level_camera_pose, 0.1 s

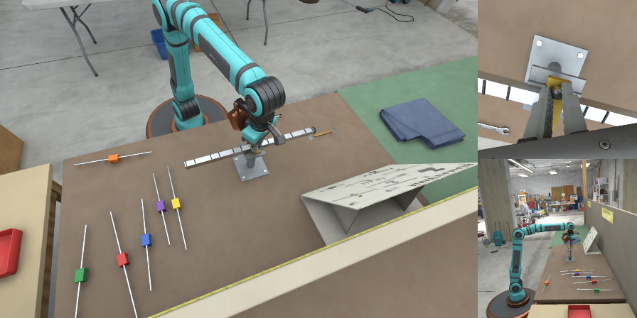R 76 619 426, 0 100 0, -66 0 -76, 12. Camera 788, 2 85 52, 100 -3 0
R519655357500600500434500424012

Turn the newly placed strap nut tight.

R519655356500600500432500427000
